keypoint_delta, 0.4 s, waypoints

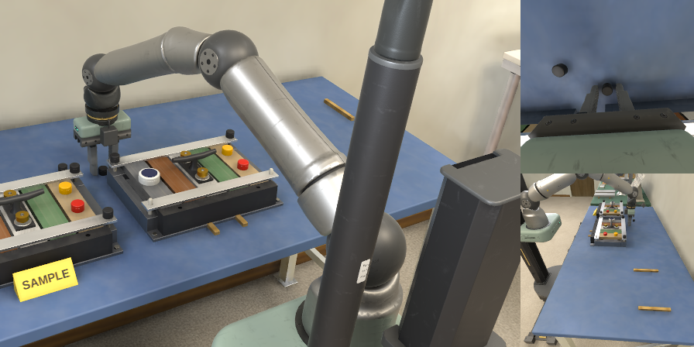R -256 795 1263, 0 100 0, 83 0 56, 32. Base. Camera 1592, 6 52 85, 99 -11 0

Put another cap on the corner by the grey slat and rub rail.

R500503500520499514479499486 B500499500
